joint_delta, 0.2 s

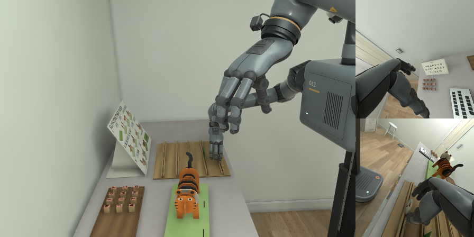R joints -24 59 9 112 95 -71 -72, 362 -399 57, 0 1 -100, 31 95 1, 46, tips 17 15 124, 26 78 125, 6 78 125, -15 79 121. L joints 99 96 -66 95 -95 91 -135, 539 334 532, 0 0 -100, -91 -42 0, 96, tips 17 13 122, 29 -106 123, 6 -107 125, -18 -107 121. Torso joints 769. Base. Camera 728 788 701, -13 -93 -34, -99 16 -4

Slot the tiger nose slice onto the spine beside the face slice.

R509490480484488509487500t500501500i500501499m500501500r500500500 L500501500500500500500500 B500500500
